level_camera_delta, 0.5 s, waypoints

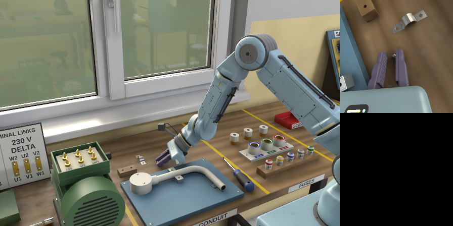R -31 637 970, -77 62 -13, -17 0 99, 18. Base. Camera 651, 0 42 91, 100 -1 0

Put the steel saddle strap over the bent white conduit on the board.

R498476510500494499500
